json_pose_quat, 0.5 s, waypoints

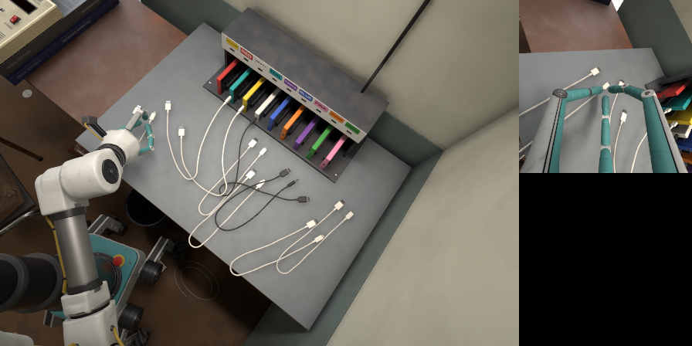R 463 -104 53, 70 19 -69, 39 -91 15, 12, tips 0 -12 200, 11 7 200, -11 6 200. Base. Camera 180 -464 841, 32 3 -95, 33 -94 8
{"arm": {"position": [0.463, -0.104, 0.053], "rotation": [0.011, -0.893, -0.216, -0.396], "gripper": 0.012, "thumb": [0.000, -0.012, 0.200], "index": [0.011, 0.007, 0.200], "middle": [-0.011, 0.006, 0.200]}, "base": [0.000, 0.000, 0.000]}

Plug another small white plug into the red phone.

{"arm": {"position": [0.502, -0.100, 0.025], "rotation": [0.013, -0.893, -0.213, -0.396], "gripper": 0.006, "thumb": [0.000, -0.011, 0.200], "index": [0.010, 0.006, 0.200], "middle": [-0.009, 0.006, 0.200]}}
